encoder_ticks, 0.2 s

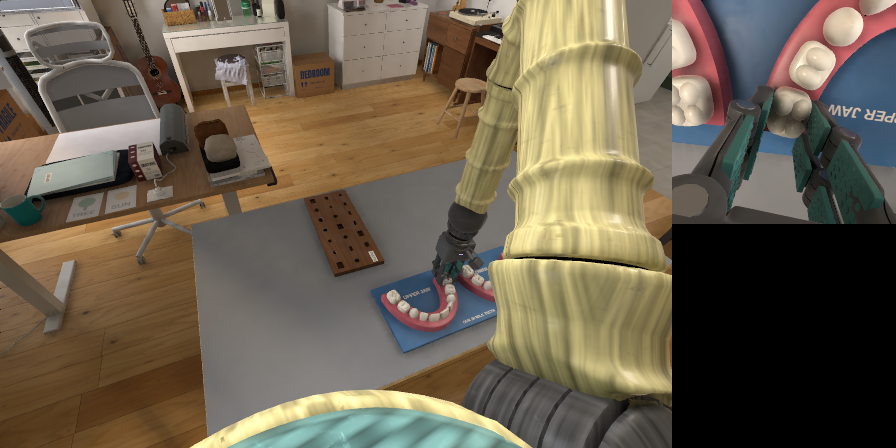R joints 132 34 -30 120 28 -5 -53, 438 -588 60, -1 0 -100, 31 95 0, 28. Torso joints 740. Base. Head -30 45. Camera 121 -41 811, 61 -35 -71, -50 -87 0
3551,2430,1709,3413,2363,1989,1442,28,740,0,0,2048,1707,2559

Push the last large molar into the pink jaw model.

3548,2432,1711,3412,2363,1991,1441,0,739,0,0,2048,1706,2559
